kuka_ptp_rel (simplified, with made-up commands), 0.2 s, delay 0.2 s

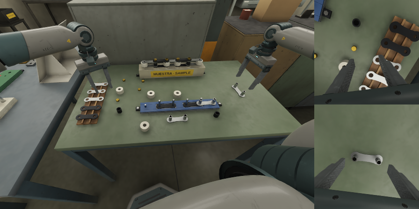R joints 119 84 -120 80 -87 89 -82, 482 -722 85, 0 0 -100, 98 -21 0, 111. L joints 99 17 -99 79 -80 86 -105, 683 59 109, 0 0 -100, -26 97 0, 63. Torso joints 671. Camera 128 -31 533, 61 -23 -75, -36 -93 0

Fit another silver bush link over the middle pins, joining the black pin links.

R: PTP_REL {A1 -2.79, A2 -0.13, A3 -0.78, A4 -0.03, A5 0.40, A6 -3.54, A7 0.05}
